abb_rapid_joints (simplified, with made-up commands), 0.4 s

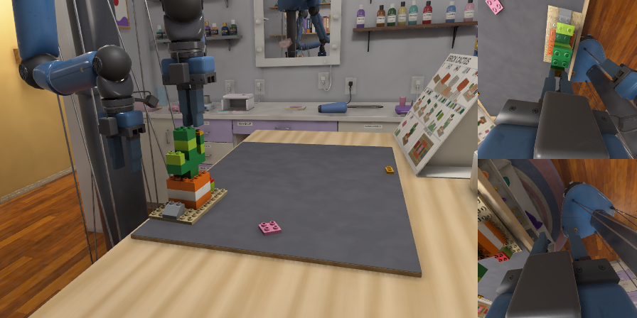R joints -5 -20 119 0 -99 82, 300 -209 74, 0 0 -100, -98 -21 0, 43. L joints -41 29 79 0 -108 -29, 464 -141 180, 0 0 -100, -94 -33 -1, 12. Torso joints 832. Base. Camera 1035 -624 321, -65 70 -29, 74 67 -5
T_ROB_R: MoveAbsJ [-4.6,-20.4,119.3,-0.4,-99.4,82.3], v10, fine, tool0;
T_ROB_R: g_MoveTo 43.4;
T_ROB_L: MoveAbsJ [-41.4,28.9,79.3,0.4,-108.0,-29.1], v10, fine, tool0;
T_ROB_L: g_MoveTo 12.0;
Set_torso [832.3];
Set_base [0.0,0.0,0.0];

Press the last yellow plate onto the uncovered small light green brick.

T_ROB_R: MoveAbsJ [-4.8,-20.4,119.3,-0.5,-99.5,82.5], v10, fine, tool0;
T_ROB_L: MoveAbsJ [-36.9,25.4,85.3,0.7,-110.6,-27.8], v150, fine, tool0;
T_ROB_L: g_MoveTo 50.0;
Set_base [-0.3,0.1,0.0];
